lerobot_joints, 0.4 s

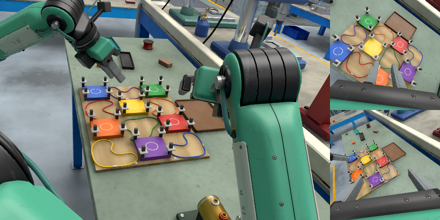R joints 11 60 26 136 -102 82 16, 483 -371 241, 75 35 -56, 39 -92 -6, 110. L joints 67 9 -59 108 -138 97 59, 582 -92 155, 53 -32 -79, -35 -93 14, 30. Torso joints 528. Camera -8 -461 488, 80 30 -52, 43 -89 15
{"right_j1.pos": 10.5, "right_j2.pos": 59.5, "right_j3.pos": 25.6, "right_j4.pos": 135.8, "right_j5.pos": -102.0, "right_j6.pos": 82.2, "right_j7.pos": 15.9, "right_grip.pos": 100, "left_j1.pos": 66.5, "left_j2.pos": 8.6, "left_j3.pos": -58.6, "left_j4.pos": 108.0, "left_j5.pos": -138.1, "left_j6.pos": 97.3, "left_j7.pos": 59.0, "left_grip.pos": 27, "t1.pos": 528.1}

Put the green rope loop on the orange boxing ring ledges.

{"right_j1.pos": 9.8, "right_j2.pos": 59.3, "right_j3.pos": 29.3, "right_j4.pos": 132.5, "right_j5.pos": -97.8, "right_j6.pos": 83.7, "right_j7.pos": 10.7, "right_grip.pos": 100, "left_j1.pos": 73.9, "left_j2.pos": -2.0, "left_j3.pos": -70.5, "left_j4.pos": 89.1, "left_j5.pos": -140.5, "left_j6.pos": 94.8, "left_j7.pos": 68.4, "left_grip.pos": 13, "t1.pos": 528.5}
